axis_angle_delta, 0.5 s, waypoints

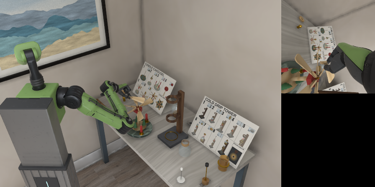R 436 -418 1014, 1 -61 -80, 96 -20 17, 0, tips 16 36 124, 16 54 126, 7 45 63, -11 43 56. Base. Camera -1085 -627 2052, 83 7 -55, 6 -100 -4

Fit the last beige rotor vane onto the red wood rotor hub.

position: -3.8 -7.4 -2.0; rotation: -0.18 0.13 -0.97 16.1; thumb: 0.1 0.6 -0.2; index: 0.1 -0.7 -0.2; middle: 0.0 -0.1 0.1; ring: 0.0 -0.1 0.1
base: 0.0 0.0 0.0
